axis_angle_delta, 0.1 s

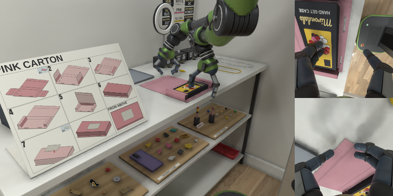R 625 -195 16, -5 -5 -100, -74 -66 7, 44, tips 0 -31 129, 12 30 130, -12 30 130. L 346 -83 30, 15 -1 -99, -99 5 -15, 101, tips 0 59 145, 12 -59 146, -12 -59 146. Base. Camera -123 840 429, 60 -69 -40, -76 -65 0

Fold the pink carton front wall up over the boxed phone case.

right position: 0.0 0.0 -1.0; gripper: 4.4; thumb: 0.0 0.0 0.0; index: 0.0 0.0 0.0; middle: 0.0 0.0 0.0
left position: -0.1 0.2 -0.8; rotation: 0.14 0.98 -0.11 2.6; gripper: 8.6; thumb: 0.0 0.0 0.0; index: 0.0 0.5 0.1; middle: 0.0 0.5 0.1
base: 0.0 0.0 0.0
